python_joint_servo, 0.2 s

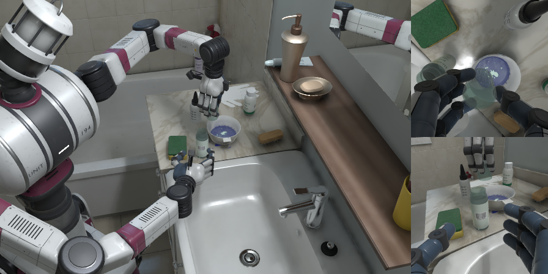R joints 77 -5 82 77 -27 -26 4, 366 336 107, -36 90 -23, 93 37 0, 65, tips 0 -42 145, 23 40 146, 0 40 146, -23 40 146. L joints 117 108 82 123 91 103 109, 313 523 149, -1 0 -100, -6 100 0, 35, tips 0 27 144, 23 -14 146, 0 -25 146, -23 -10 146. Torso joints 200. Camera 893 -461 1084, -38 62 -68, 85 53 1
right.servo_j([1.341, -0.088, 1.428, 1.347, -0.466, -0.460, 0.067])
right.gripper.move(0.065)
right.move_thumb(0.000, -0.042, 0.145)
right.move_index(0.023, 0.040, 0.146)
right.move_middle(0.000, 0.040, 0.146)
right.move_ring(-0.023, 0.040, 0.146)
left.servo_j([2.035, 1.877, 1.428, 2.145, 1.587, 1.801, 1.903])
left.gripper.move(0.035)
left.move_thumb(0.000, 0.027, 0.144)
left.move_index(0.023, -0.014, 0.146)
left.move_middle(0.000, -0.025, 0.146)
left.move_ring(-0.023, -0.010, 0.146)
torso.move(0.200)

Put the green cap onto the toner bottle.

right.move_thumb(0.000, -0.043, 0.145)
right.move_index(0.023, 0.041, 0.146)
right.move_middle(0.000, 0.041, 0.146)
right.move_ring(-0.023, 0.041, 0.146)
left.servo_j([2.048, 1.848, 1.434, 2.202, 1.623, 1.805, 2.159])
left.gripper.move(0.020)
left.move_thumb(0.000, -0.006, 0.129)
left.move_index(0.023, 0.003, 0.139)
left.move_middle(0.000, -0.004, 0.139)
left.move_ring(-0.023, 0.007, 0.138)
